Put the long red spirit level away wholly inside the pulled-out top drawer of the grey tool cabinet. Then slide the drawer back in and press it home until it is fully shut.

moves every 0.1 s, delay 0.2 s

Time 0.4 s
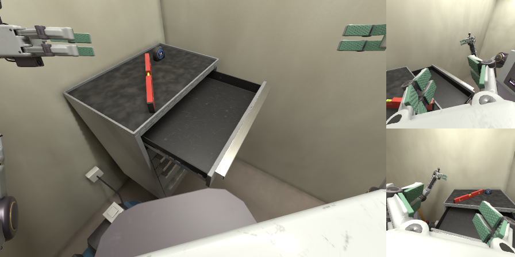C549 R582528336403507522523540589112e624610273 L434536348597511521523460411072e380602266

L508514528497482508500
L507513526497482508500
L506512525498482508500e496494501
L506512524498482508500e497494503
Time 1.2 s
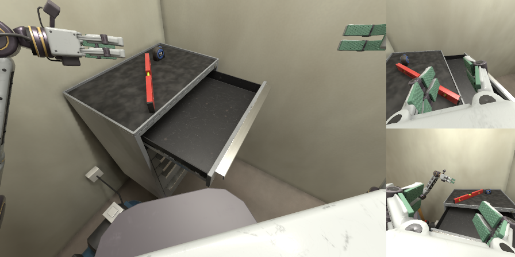C549 R582528336403507522523540589112e623610273 L441548372571534561570465438066e376598267

L504512521498482508500
L504511521498482508500
L505512520497483508500
L504513521497483508500
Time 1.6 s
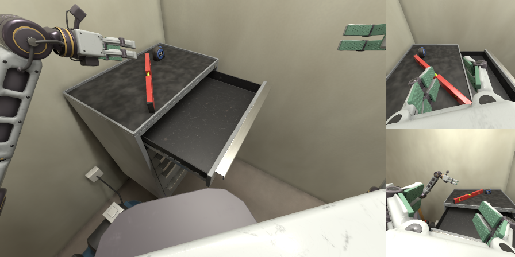C549 R582528336403507522523540589112e624609273 L443554382549544576587473459066e376594270

L504513521498482508500
L504515522498482509500
L504516522497482509500
L504518523497482508500
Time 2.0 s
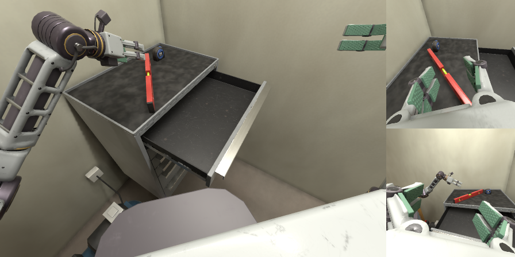C549 R582528336403507522523540589112e623609273 L444560392523551583597482484066e381590278

L504520525498482508500
L503523527498484508500e520483522
L502527528498485507500e512471521
L499527525499489505500e506471516
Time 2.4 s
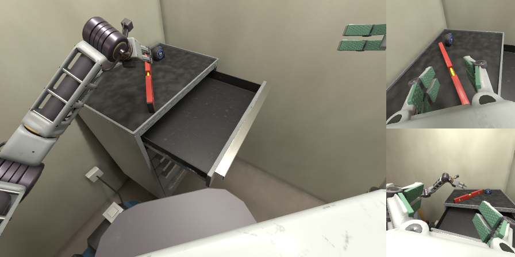C549 R582528336403507522523540589112e623609273 L446569403496556583599494509066e390587288

L498525519e504481510
L497515511500498500500e501490504
L498505503
L499499499
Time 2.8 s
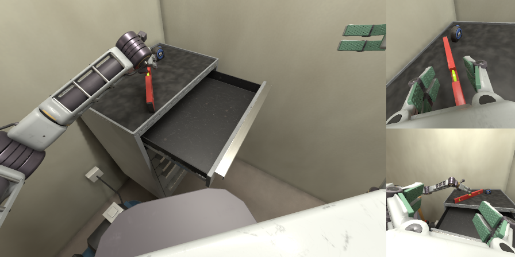C549 R581529336403507522523540589112e623610273 L446581413482556581598500522066e393578294

hold
hold
hold
hold
L499498498
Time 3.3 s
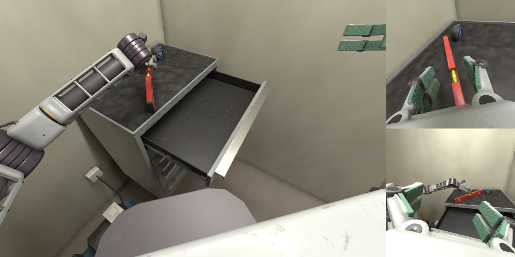C549 R582528336403507522523540589112e623610273 L446581414482557580597500522066e393576294

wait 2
L499500499
L498509504e499492502
L496520510e500491503
L494525513e500490503
L495527512500499500500e504497503
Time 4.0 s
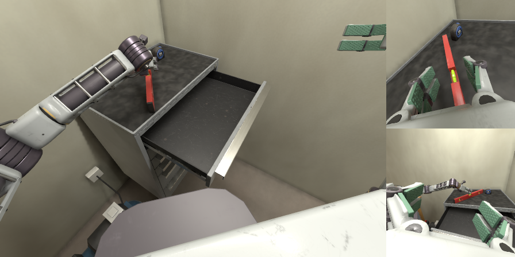C549 R582528336403507522523540589112e623610273 L446584415482557580597500522066e393575294

L495521509e506501503
L497515506
L498506503
hold
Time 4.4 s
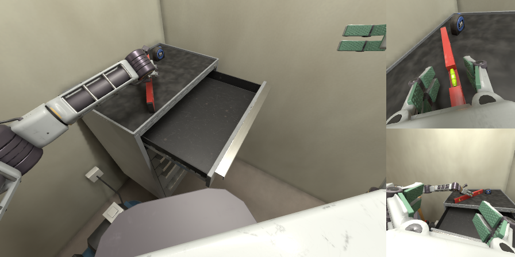C549 R582529336403507522523540589112e623610273 L444595420481557580597500523066e393574295

hold
hold
L499499498500500500460
L499499498500500500460
L500499499500500500460
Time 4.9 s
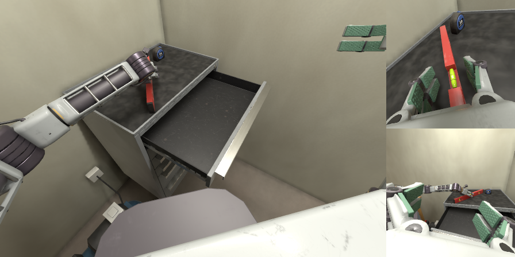C549 R582529336403507522523540589112e623610273 L444596421481556580597500523066e394574295

L500498499500500500460
L499498499500500500473
hold
hold
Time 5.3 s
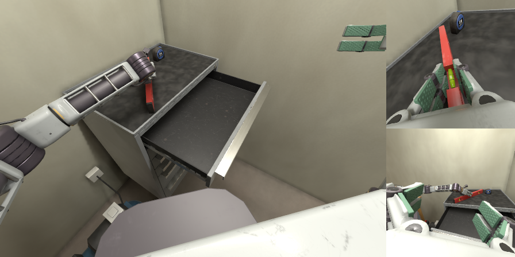C549 R582529336403507522523540589112e623610273 L444596421481557580597500523022e394575295

L499498498
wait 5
L500497498
hold
hold
hold
R499506501500500499460 L499482498
R498514503501501498460 L500465498
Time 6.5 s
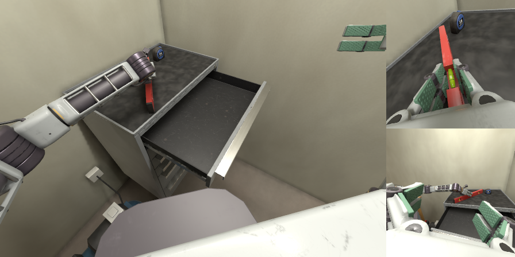C549 R582529336403507522523540589112e623610273 L444596421481557580597500523022e394575295

R498520504501501496460 L502450497500501500500
R498524505501501495460 L506447494501503500500
R498528507501501494460 L513445489501506500500
R497531508501502493460 L522451484500510500500
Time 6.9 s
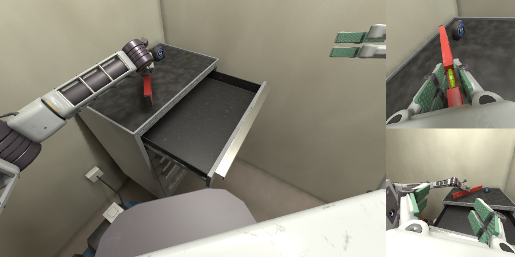C549 R581534337403510523525539589084e622612271 L445585420481557580597500523022e394570296

R497532508502502491460 L533467478500512500500
R497533508502502490468 L541482473501514500500
R497534509502503490500 L547495471501515500500
R497534508502503490500 L548500472500516499500
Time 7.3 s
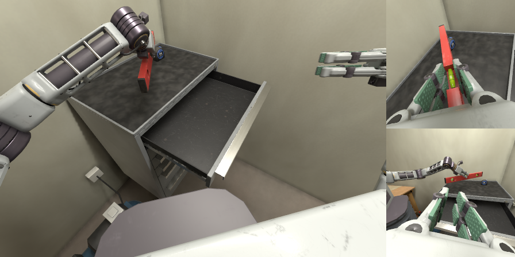C549 R580548341405519525530534589012e619616267 L454566414492557582600500510022e393563297

R498533508502503489500 L551503475500517499500
R498533508502503489500 L552502477500517500500
R497534508502503489500 L553502479500517500500
R497534508502503489500 L553502480500517500500e514501507
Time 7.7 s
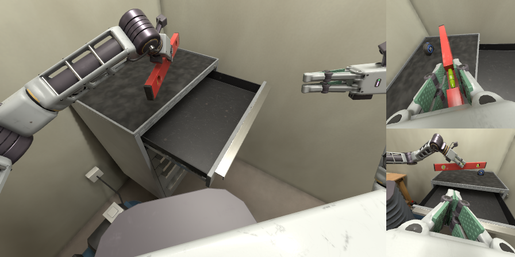C549 R579563345410531530538526589000e618618262 L475566404512557582599500486022e393565297

R497533508502503489500 L553503481500516499500
R497534508502503489500 L553504482501515499500
R497533507502503490500 L551511484501513500500
R497533507502503490500 L547520485500511500500
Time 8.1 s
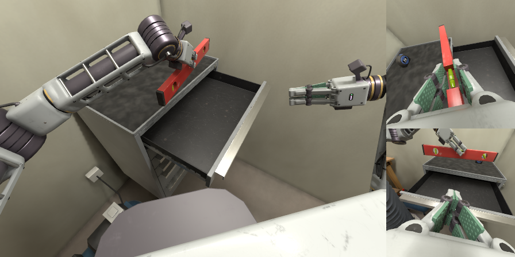C549 R578578350417544534545517588000e616620256 L498568396531557576593500462022e399566300

R496534506502502490500 L539530487500507499500
R496534506502502491500 L531539489500504499500
R496533506502502492500 L520547492
R496533505501502493500 L511552495
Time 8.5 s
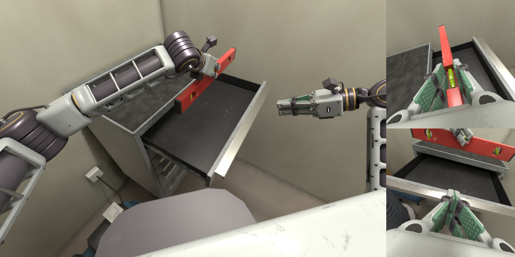C549 R577594353425554538550508586000e615621250 L518577391543557570585500448022e408571303

R495531504501502495500e492505491 L504553497
R495528504501502496500 L500552497
R496523503 L498547497e502519493
R497520502 L498541498e503516494
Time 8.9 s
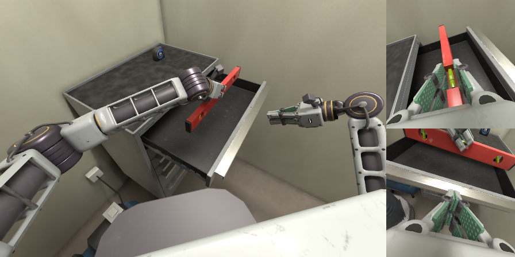C549 R575608356432561541552501585000e613623245 L525599389544556570585500447022e412581301

R497516500 L499530498e504512496
R498512500 L499522498
R498506499 L499509499
L499502498
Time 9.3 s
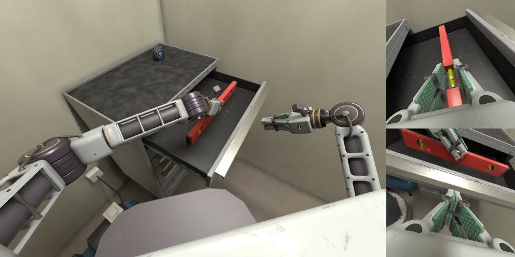C549 R574618357433562542553500585000e610625242 L525618389544557570585500447022e413589298

hold
hold
R500498499
hold
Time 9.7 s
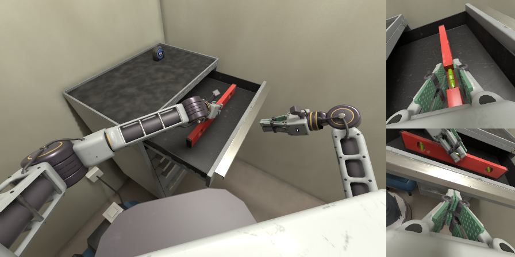C549 R574620358433562542553500585000e610625241 L525621389544557570585500447022e413590297

R499497499
R499496498
hold
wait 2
L499499498
